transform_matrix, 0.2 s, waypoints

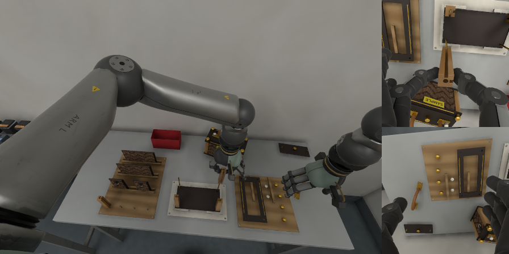R 393 -347 269, 1 1 -100, 0 100 1, 108, tips 0 -64 145, 23 62 147, 0 62 147, -23 62 147. L 466 -89 213, -1 -1 -100, -1 100 -1, 11, tips 0 16 144, 23 -78 145, 0 -13 146, -23 -78 145. Base. Camera 134 4 829, 66 6 -75, 9 -100 0
right matrix: -1.000 0.000 0.007 0.393 0.000 1.000 0.007 -0.347 -0.007 0.007 -1.000 0.269; gripper: 0.108; thumb: 0.000 -0.064 0.145; index: 0.023 0.062 0.147; middle: 0.000 0.062 0.147; ring: -0.023 0.062 0.147
left matrix: -1.000 -0.014 -0.007 0.466 -0.013 1.000 -0.008 -0.089 0.007 -0.008 -1.000 0.213; gripper: 0.011; thumb: 0.000 0.016 0.144; index: 0.023 -0.078 0.145; middle: 0.000 -0.013 0.146; ring: -0.023 -0.078 0.145
base: 0.000 0.000 0.000

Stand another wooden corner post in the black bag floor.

right matrix: -1.000 0.000 0.007 0.393 0.000 1.000 0.006 -0.347 -0.007 0.006 -1.000 0.269
left matrix: -1.000 -0.014 -0.007 0.466 -0.013 1.000 -0.008 -0.089 0.007 -0.007 -1.000 0.192; gripper: 0.000; thumb: 0.000 -0.004 0.135; middle: 0.000 0.017 0.130; ring: -0.023 -0.078 0.144
